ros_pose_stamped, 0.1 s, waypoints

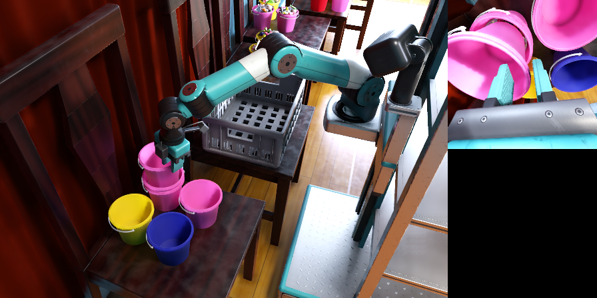R 694 298 662, 10 -5 -99, -91 41 -11, 31. Camera 277 1012 1439, 25 -70 -66, -94 -34 1
pose: {position: {x: 0.6940, y: 0.2975, z: 0.6617}, orientation: {x: -0.542, y: 0.838, z: -0.047, w: 0.029}}
gripper: {position: 0.0306}

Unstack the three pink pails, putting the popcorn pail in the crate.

pose: {position: {x: 0.6942, y: 0.2973, z: 0.6616}, orientation: {x: -0.543, y: 0.838, z: -0.047, w: 0.029}}
gripper: {position: 0.0266}
